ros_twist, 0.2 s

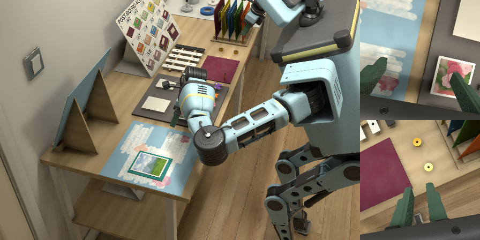R 413 -360 146, 36 -7 -93, -16 -99 1, 20. L 512 217 72, 32 -1 -95, 6 -100 3, 98. Base. Camera 25 1365 1144, 29 -69 -66, -93 -38 -1

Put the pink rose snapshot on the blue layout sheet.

right_twist: {linear: {x: 0.000, y: 0.000, z: 0.000}, angular: {x: 0.00, y: 0.00, z: 0.00}}
right_gripper: {position: 0.020}
left_twist: {linear: {x: -0.033, y: -0.199, z: -0.008}, angular: {x: 0.06, y: 0.06, z: -0.04}}
left_gripper: {position: 0.098}
cmd_vel: {linear: {x: 0.000, y: 0.000}, angular: {z: 0.00}}
